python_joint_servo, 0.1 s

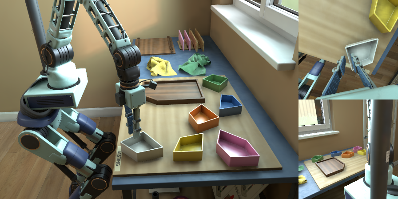R joints 37 28 -10 105 6 47 -86, 365 -341 76, 0 0 -100, 57 -82 0, 22. Torso joints 242. Base. Camera 435 -1119 642, -1 87 -49, 100 -2 -5
arm.servo_j([0.650, 0.492, -0.180, 1.833, 0.111, 0.827, -1.497])
arm.gripper.move(0.022)
torso.move(0.242)
base.move(0.000, 0.000, 0.000)

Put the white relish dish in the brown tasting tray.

arm.servo_j([0.658, 0.524, -0.172, 1.849, 0.119, 0.778, -1.503])
